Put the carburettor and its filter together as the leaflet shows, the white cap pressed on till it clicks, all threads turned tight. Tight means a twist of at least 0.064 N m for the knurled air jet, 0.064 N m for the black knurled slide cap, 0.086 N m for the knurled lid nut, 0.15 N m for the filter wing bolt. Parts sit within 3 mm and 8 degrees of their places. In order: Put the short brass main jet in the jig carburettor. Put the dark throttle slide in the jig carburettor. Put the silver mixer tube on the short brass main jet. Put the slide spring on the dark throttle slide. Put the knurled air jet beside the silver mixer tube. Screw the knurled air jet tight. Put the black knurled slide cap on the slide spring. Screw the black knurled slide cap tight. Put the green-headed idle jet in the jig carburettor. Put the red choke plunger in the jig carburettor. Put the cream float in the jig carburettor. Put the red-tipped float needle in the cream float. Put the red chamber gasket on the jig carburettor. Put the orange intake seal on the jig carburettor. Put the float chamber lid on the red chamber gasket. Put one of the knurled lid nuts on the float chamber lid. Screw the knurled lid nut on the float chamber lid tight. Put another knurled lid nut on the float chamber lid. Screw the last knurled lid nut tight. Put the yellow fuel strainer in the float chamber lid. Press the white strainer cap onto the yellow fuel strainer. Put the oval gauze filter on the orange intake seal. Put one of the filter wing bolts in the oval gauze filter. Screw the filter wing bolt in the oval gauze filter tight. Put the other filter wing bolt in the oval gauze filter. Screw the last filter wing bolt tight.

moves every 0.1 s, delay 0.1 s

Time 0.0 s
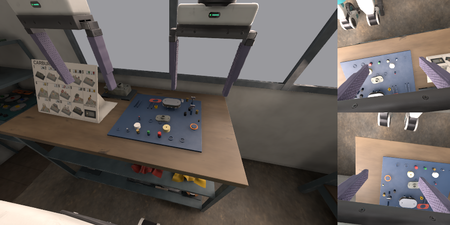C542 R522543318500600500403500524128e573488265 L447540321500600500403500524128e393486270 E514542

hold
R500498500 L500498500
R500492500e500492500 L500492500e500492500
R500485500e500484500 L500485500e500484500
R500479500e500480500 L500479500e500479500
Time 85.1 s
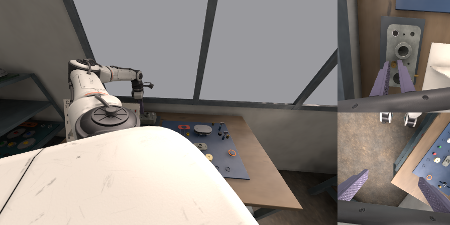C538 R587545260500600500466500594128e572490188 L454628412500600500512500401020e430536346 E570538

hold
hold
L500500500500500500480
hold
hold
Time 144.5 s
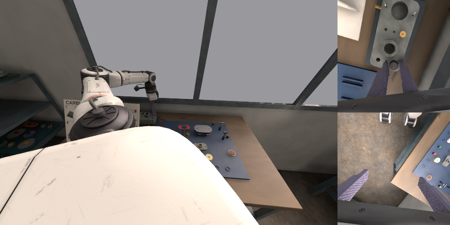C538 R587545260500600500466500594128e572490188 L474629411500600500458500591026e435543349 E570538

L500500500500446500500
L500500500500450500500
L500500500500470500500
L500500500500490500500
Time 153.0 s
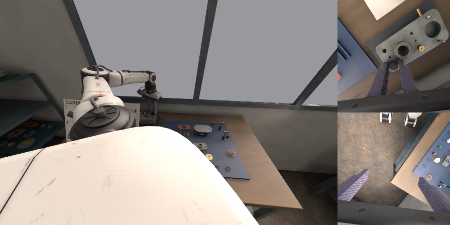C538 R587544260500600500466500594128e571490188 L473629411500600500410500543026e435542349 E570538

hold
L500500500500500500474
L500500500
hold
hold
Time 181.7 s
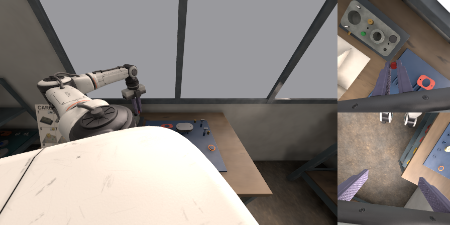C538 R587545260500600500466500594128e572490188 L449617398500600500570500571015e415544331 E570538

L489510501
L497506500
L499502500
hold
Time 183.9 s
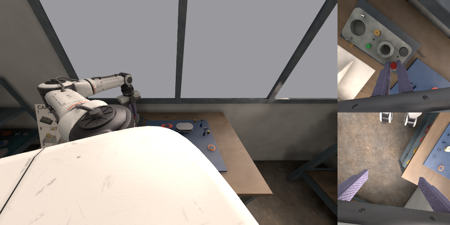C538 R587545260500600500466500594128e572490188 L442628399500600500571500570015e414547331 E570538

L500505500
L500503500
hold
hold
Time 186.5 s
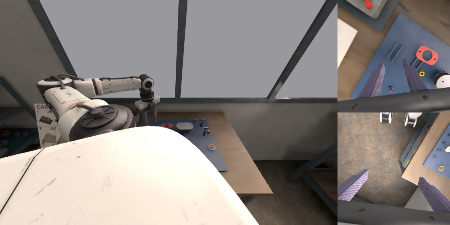C538 R587544260500600500466500594128e571490188 L476622375500600501576500565047e415544331 E570538

L542503471500503500500e517498519
L543504470500503499500e521498521
L542504471499503499500e523500522
L542504471e529499524
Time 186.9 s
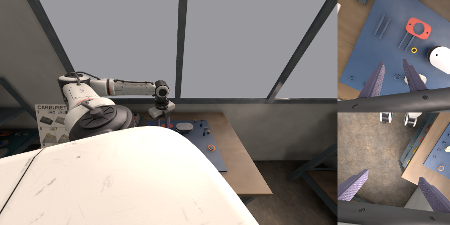C538 R587545260500600500466500594128e572490188 L495625362500600501579500561047e422545340 E570538

L542504471499502500500e533499525
L542505471500503500500
L542507472500503499500
L541509472499503499500
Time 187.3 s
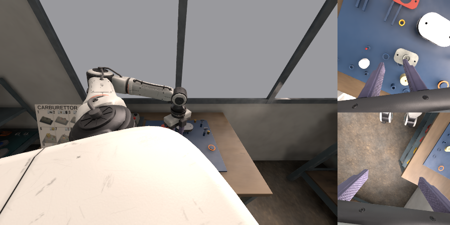C538 R587545260500600500466500594128e572490188 L514627348499600501581500558047e438544351 E570538

L536510474499503500500
L531512478
L520512487500501499500
L508511495
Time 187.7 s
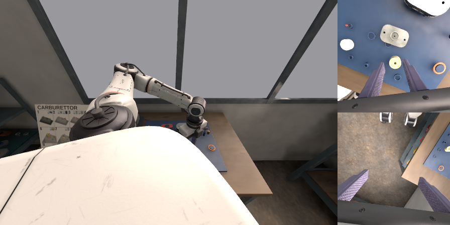C538 R587545260500600500466500594128e572490188 L529632338499600500583501556047e459542359 E570538

L502506499
L500502500
hold
hold
L499505500
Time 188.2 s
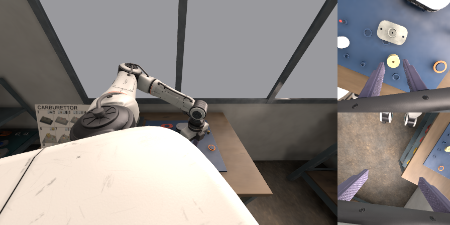C538 R587545260500600500466500594128e572490188 L530634337500600500583500555047e462542359 E570538

L499510500
L500513500
L500514500
L500512500
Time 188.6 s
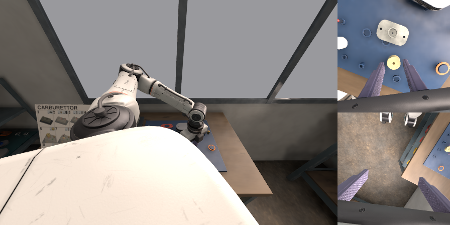C538 R587545260500600500466500594128e572490188 L530638337500600500583500555047e464543360 E570538

L500508500
hold
hold
L500500500500500500497
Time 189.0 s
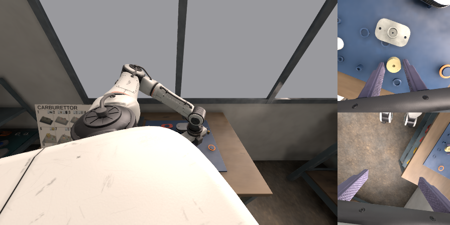C538 R587545260500600500466500594128e572490188 L530642337500600500583500555047e465543360 E570538

L500500500500500500496
hold
L500500500500500500497
hold
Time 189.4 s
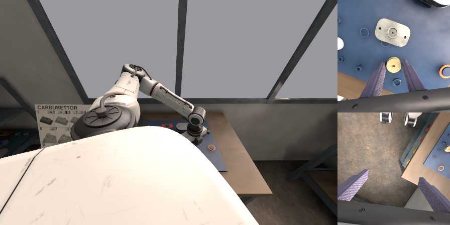C538 R587545260500600500466500594128e572490188 L530642337500600500583500555043e465543360 E570538

L500500500500500500497
hold
L500500500500500500497
hold
hold
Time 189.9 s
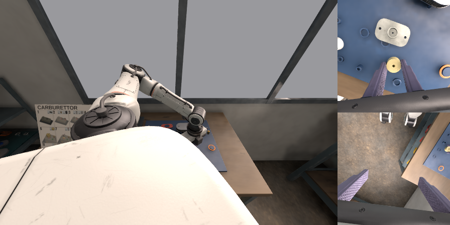C538 R587545260500600500466500594128e572490188 L530642337500600500583500555036e465543360 E570538

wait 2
L499494501
L496487504
L485482512500501500500
L474480520
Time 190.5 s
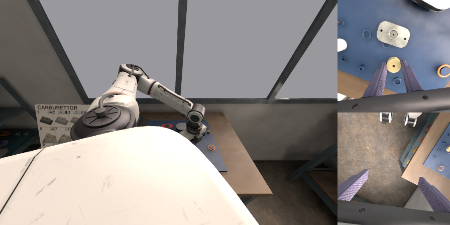C538 R587545260500600500466500594128e572490188 L528638339500600500583500555036e462543359 E570538

L466481526
L461484530
L459486530e451505476
L458488530500501500500e458506475
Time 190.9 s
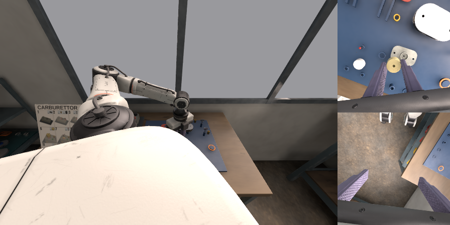C538 R587545260500600500466500594128e572490188 L512630351500600500584500555036e442542353 E570538

L457490530e463505474
L456490530e467503474
L457491528e473501476
L456492528501501501500e477502477
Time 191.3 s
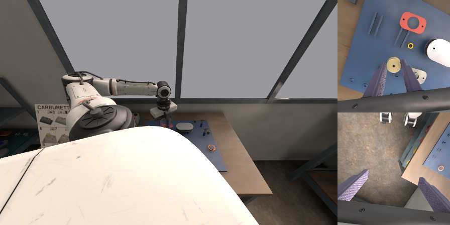C538 R587545260500600500466500594128e572490188 L493625364501600499584499554036e424545341 E570538

L455492527
L454493527
L454494526500501501500
L454495525e489501485
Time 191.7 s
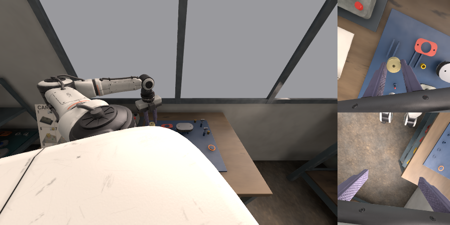C538 R587545260500600500466500594128e572490188 L473622376501600500585500553036e415545331 E570538

L453495525e491503487
L453496524
L453496523
L452497523500501501500
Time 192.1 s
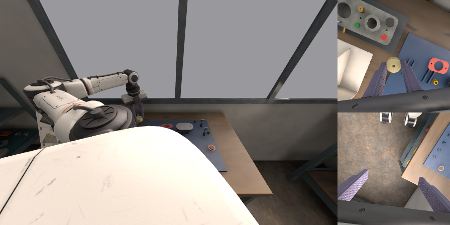C538 R587545260500600500466500594128e572490188 L452619387500600500585500553036e411545326 E570538

L451499522
L451500521501501500500
L451501520e501504501
L452504520
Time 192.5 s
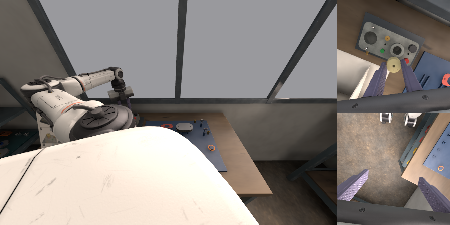C538 R587545260500600500466500594128e572490188 L430619397501600499586500552036e410544325 E570538

L456508518
L463512514
L477514509501501501500
L491513504
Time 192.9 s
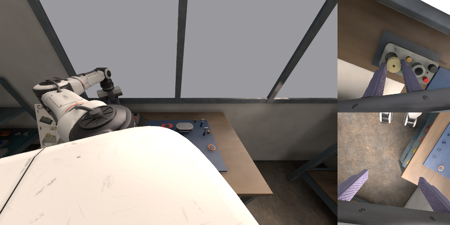C538 R587545260500600500466500594128e572490188 L412623404501600500586499551036e413546329 E570538

L499508501
L501503501
L500501500
hold
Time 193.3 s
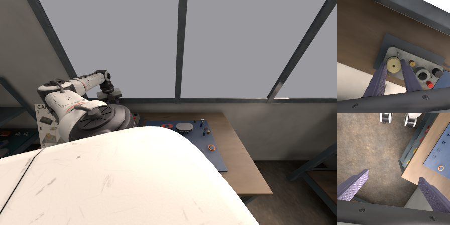C538 R587545260500600500466500594128e572490188 L411626405500600500586500551036e414548330 E570538

hold
L500502500
L500505500
L500505500
L500504500
